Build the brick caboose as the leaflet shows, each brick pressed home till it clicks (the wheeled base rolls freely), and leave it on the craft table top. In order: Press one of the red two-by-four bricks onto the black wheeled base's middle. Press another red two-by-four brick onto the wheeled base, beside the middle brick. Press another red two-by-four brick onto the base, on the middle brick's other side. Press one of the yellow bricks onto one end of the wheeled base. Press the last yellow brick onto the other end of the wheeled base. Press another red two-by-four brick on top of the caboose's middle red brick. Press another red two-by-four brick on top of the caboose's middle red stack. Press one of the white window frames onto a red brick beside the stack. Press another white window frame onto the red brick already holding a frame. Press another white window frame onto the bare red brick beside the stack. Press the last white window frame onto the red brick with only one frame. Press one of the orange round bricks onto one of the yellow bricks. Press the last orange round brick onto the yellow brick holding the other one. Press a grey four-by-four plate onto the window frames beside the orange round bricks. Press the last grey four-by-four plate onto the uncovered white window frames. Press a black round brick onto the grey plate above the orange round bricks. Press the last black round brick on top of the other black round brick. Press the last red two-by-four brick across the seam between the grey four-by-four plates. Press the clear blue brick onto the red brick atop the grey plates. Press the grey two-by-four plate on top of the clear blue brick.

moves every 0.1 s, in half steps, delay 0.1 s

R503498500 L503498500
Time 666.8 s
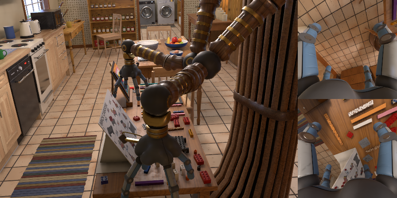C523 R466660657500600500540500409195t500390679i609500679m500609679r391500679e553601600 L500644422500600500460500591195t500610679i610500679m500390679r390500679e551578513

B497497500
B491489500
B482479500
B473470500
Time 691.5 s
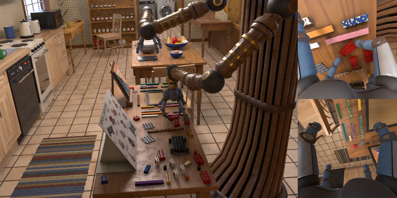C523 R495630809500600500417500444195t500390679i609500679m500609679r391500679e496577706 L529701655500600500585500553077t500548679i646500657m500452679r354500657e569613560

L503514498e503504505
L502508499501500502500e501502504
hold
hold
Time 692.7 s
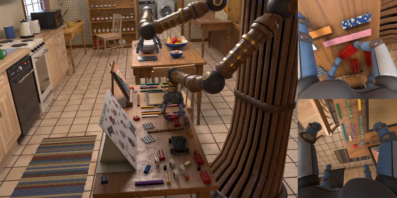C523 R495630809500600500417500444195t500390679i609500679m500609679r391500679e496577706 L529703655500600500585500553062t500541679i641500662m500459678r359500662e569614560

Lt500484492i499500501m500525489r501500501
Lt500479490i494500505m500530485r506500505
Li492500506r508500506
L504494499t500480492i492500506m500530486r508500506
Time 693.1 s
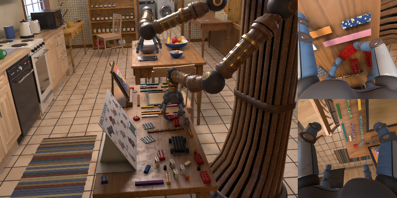C523 R495630809500600500417500444195t500390679i609500679m500609679r391500679e496577706 L529704655500600500585500553057t500539677i637500665m500462677r363500666e569614560

L504488499t500480491i494500504m500529486r506500504
L502482499i494500504r506500504
L502476499i495500503r505500503
L502470499i495500503r505500503
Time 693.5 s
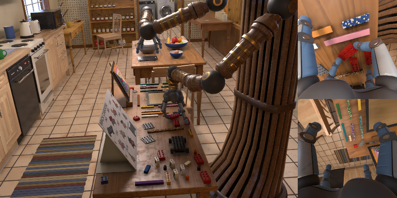C523 R495630809500600500417500444195t500390679i609500679m500609679r391500679e496577706 L529700655500600500585500553057t500539677i629500671m500462677r371500671e569613559

L502464499
L502462499i495500503r505500502e486484498
L503464500
L502474499r504500502
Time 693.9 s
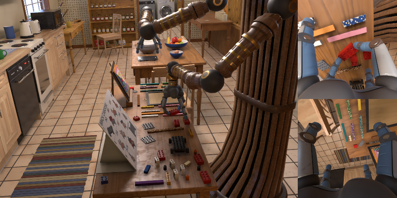C523 R495630809500600500417500444195t500390679i609500679m500609679r391500679e496577706 L529692655500600500585500553057t500539677i624500674m500462677r377500674e567611557

L502484499i498500501r506500503
L503490500
hold
Li499500500r503500501
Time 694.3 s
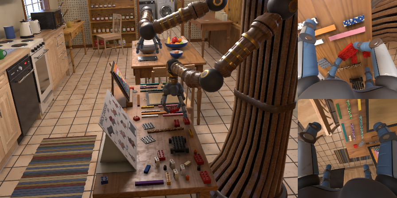C523 R495630809500600500417500444195t500390679i609500679m500609679r391500679e496577706 L529690655500600500585500553057t500539677i621500675m500462677r384500677e567611557

hold
Li498500501
Li497500501
L503498498
hold
L503500498i497500501
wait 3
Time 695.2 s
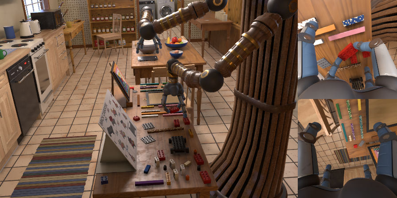C523 R495630809500600500417500444195t500390679i609500679m500609679r391500679e496577706 L529690655500600500585500553057t500539677i616500677m500462677r384500677e567611557

L503482493500502500500
L502466486500506500500
L502458464500510500500e490482468
L503460442500514500500e495480447
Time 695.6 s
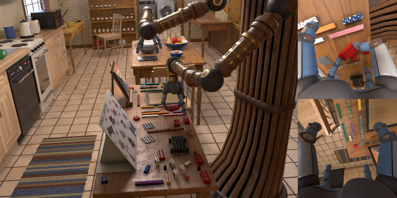C523 R495630809500600500417500444195t500390679i609500679m500609679r391500679e496577706 L530686653500600500587500550057t500539677i616500677m500462677r384500677e567610555

L501470414499516498500e508480428
L501484397499518498500e520482417
L501494390499520498500e526480411
L502500388499520498500e528478414
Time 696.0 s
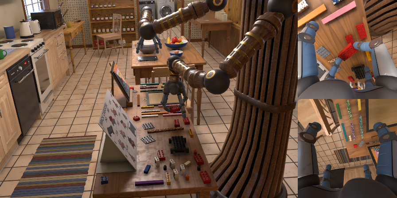C523 R495630808500600500417500444195t500390679i609500679m500609679r391500679e496577706 L529681630499600501593500537057t500539677i616500677m500462677r384500677e571605534

L502500388499518498500e532476417
L502500388499518498500e533472418
L502500388499520498500e534468423
L501500390499520498500e534466427
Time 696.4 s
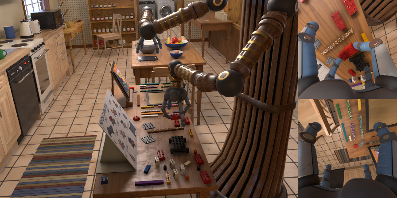C523 R495630809500600500417500444195t500390679i609500679m500609679r391500679e496577706 L529681606500600501598500522057t500539677i616500677m500462677r384500677e579599515

L499502388497518500500e537464430
L502506391499518498500e538464436
L503514400499518498500
L502526413499516498500
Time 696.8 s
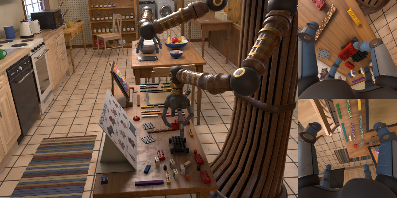C523 R495630809500600500417500444195t500390679i609500679m500609679r391500679e496577706 L529683583500600500600500508057t500539677i616500677m500462677r384500677e589592500

L502536437499510498500
L501538463
L503532483
L503520493498500501500
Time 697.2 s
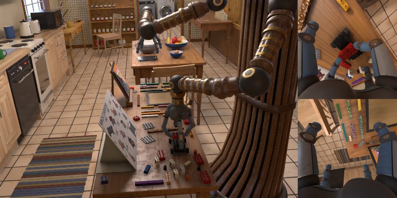C523 R495630809500600500417500444195t500390679i609500679m500609679r391500679e496577706 L529691573501600500600499503057t500539677i616500677m500462677r384500677e594592497

hold
L502500499
hold
hold
L504504495500502500500e494494499
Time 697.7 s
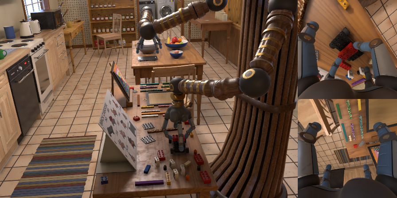C523 R495630809500600500417500444195t500390679i609500679m500609679r391500679e496577706 L529692573501600499600499503057t500539677i616500677m500462677r384500677e594593497

L504508492
L502506496
L502504499503500500500
L502504499
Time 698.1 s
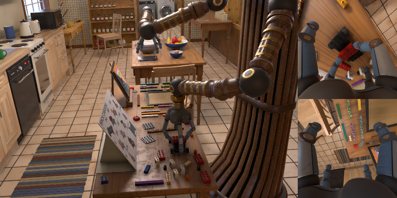C523 R495630809500600500417500444195t500390679i609500679m500609679r391500679e496577706 L529693572501600499600499502057t500539677i616500677m500462677r384500677e593592497

L503504498500500500500
hold
L502502499
hold
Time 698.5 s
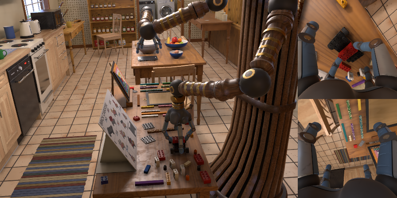C523 R495630809500600500417500444195t500390679i609500679m500609679r391500679e496577706 L529694572501600500600499502057t500539677i616500677m500462677r384500677e594593497

L503502500
L503502500
hold
L502500499
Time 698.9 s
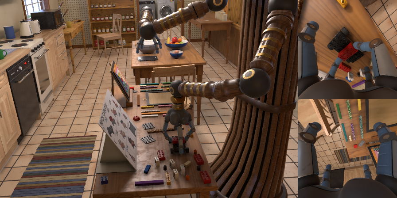C523 R495630809500600500417500444195t500390679i609500679m500609679r391500679e496577706 L529695572501600500600499502057t500539677i616500677m500462677r384500677e594593497

hold
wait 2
L502504499
L502506499
L503508498
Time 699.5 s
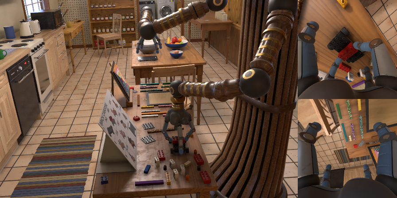C523 R495630809500600500417500444195t500390679i609500679m500609679r391500679e496577706 L529695572501600500600499502057t500539677i616500677m500462677r384500677e594593497

L503512498
L502514499
L503516500
L504518499
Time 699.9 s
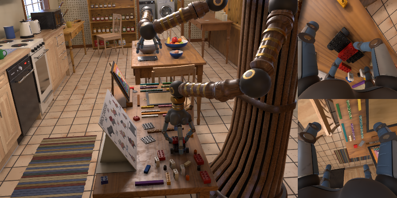C523 R495630809500600500417500444195t500390679i609500679m500609679r391500679e496577706 L529696572501600500600499502057t500539677i616500677m500463676r384500677e594594497

L503520498
L503520498
L503520498
hold
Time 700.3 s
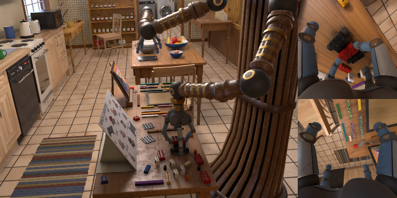C523 R495630809500600500417500444195t500390679i609500679m500609679r391500679e496577706 L529697572501600500600499502057t500539677i616500677m500463676r384500677e594594498

L504518499
L504512499
L504506499
L504502499
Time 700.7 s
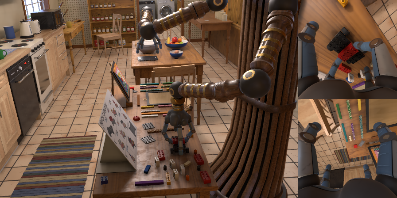C523 R495630809500600500417500444195t500390679i609500679m500609679r391500679e496577706 L529697572501600500600499502057t500539677i616500677m500463676r384500677e594594498

L504498499
L504498499
hold
hold
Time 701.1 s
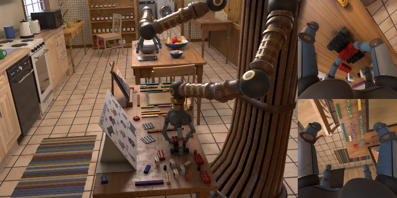C523 R495630809500600500417500444195t500390679i609500679m500609679r391500679e496577706 L529696572501600500600499502057t500540677i616500677m500463676r384500677e594594497

hold
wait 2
Lt500484494m500522491
Lt500494498m500508497
Lt500501500m500499500
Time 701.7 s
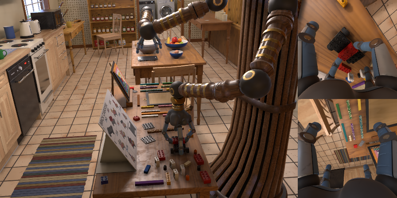C523 R495630809500600500417500444195t500390679i609500679m500609679r391500679e496577706 L529696572501600500600499502058t500540678i616500677m500463676r384500677e594594497

Lm500499500
Lt500502500m500499500
Lm500499500
hold
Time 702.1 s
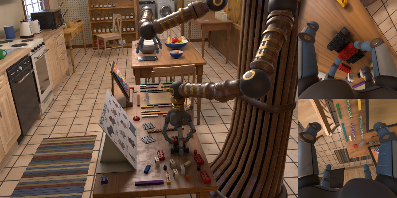C523 R495630809500600500417500444195t500390679i609500679m500609679r391500679e496577706 L529696572501600500600499502063t500543678i616500677m500460677r384500677e594594497

hold
L502498499
L502494499
L502488499
L502476499e492486496
L504466502500502500500t500501500m500499500e490482492
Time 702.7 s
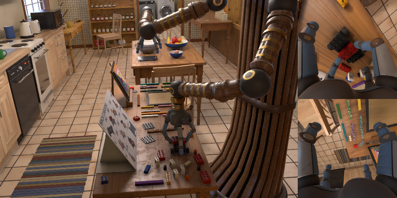C523 R495630809500600500417500444195t500390679i609500679m500609679r391500679e496577706 L529695572501600500600499502063t500543678i616500677m500460677r384500677e594593497

L508464514500510500500t500503500i509500496m500496501r491500496e483482497
L512468531500520500500t500504500i517500491m500494501r481500489
L517478545500528500500t500504501i517500490m500494502r480500488
L520486552500534500500i516500489r482500488
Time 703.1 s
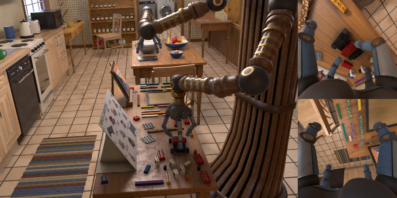C523 R495630809500600500417500444195t500390679i609500679m500609679r391500679e496577706 L530687577500600500600500491070t500546678i627500672m500456677r373500671e590589497

L519492555500536500500i515500489m500497501r488500491
L520492557500536500500t500501500r491500493
L520494557502534499500i508500494r494500495e458490527
L520496557502534499500
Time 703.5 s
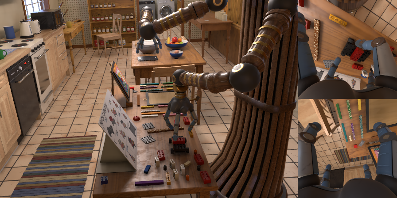C523 R495630809500600500417500444195t500390679i609500679m500609679r391500679e496577706 L534686589500600499594499465076t500548679i643500660m500452679r357500660e581587502

L519500555500536500500
L518502556501536502500
L515506556501534502500
L515510556500534500500
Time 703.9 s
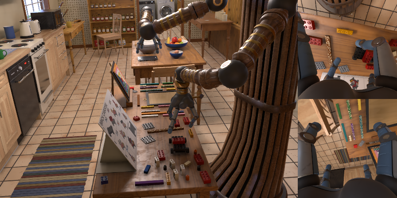C523 R495630809500600500417500444195t500390679i609500679m500609679r391500679e496577706 L538686602500600499581500441077t500548679i646500658m500452679r355500658e573587510

L515512556502534499500e459496546
L515512556502534499500
L514508554501534502500
L516506557501534502500
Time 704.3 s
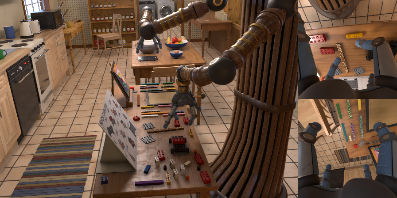C523 R495630809500600500417500444195t500390679i609500679m500609679r391500679e496577706 L541689614501600499562499422077t500548679i646500658m500452679r355500658e565587520

L518504556500534500500
L518502556502536499500
L518500556503536500500
L518500556501534502500e468492555
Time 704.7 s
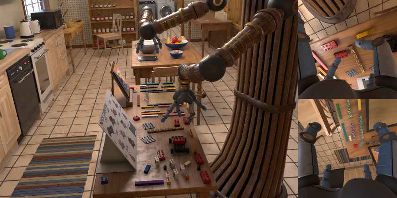C523 R495630809500600500417500444195t500390679i609500679m500609679r391500679e496577706 L544690627501600500539500408077t500548679i646500658m500452679r355500658e558586531

L517500552500532500500
L516500547500528500500
L515502538503524500500
L511502529503518500500
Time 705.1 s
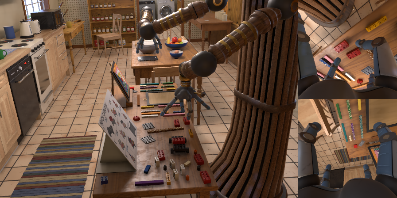C523 R495630809500600500417500444195t500390679i609500679m500609679r391500679e496577706 L547690638500600499516499401077t500548679i646500658m500452679r355500658e553585541

L508502519500512500500
L507500510500508500500
L503500505
hold
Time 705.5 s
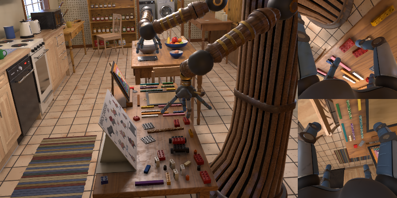C523 R495630809500600500417500444195t500390679i609500679m500609679r391500679e496577706 L548691642500600500508500400077t500548679i646500658m500452679r355500658e552585544

hold
hold
L503506498
L504514499
L503520500
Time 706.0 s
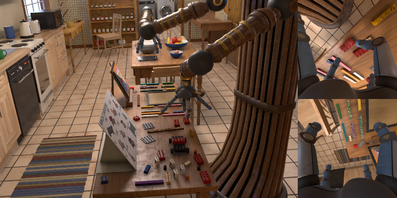C523 R495630809500600500417500444195t500390679i609500679m500609679r391500679e496577706 L548692642500600500508500400077t500548679i646500658m500452679r355500658e552586545

L503526500e501508509
L503532500
L503534500
L503528498
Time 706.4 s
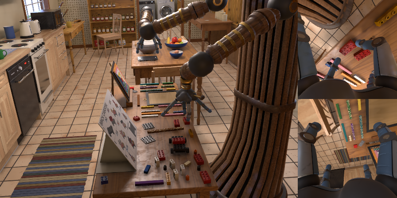C523 R495630809500600500417500444195t500390679i609500679m500609679r391500679e496577706 L548699643501600500508500400077t500548679i646500658m500452679r355500658e553589547

L503520498501500502500
L502514499
L502508499
hold
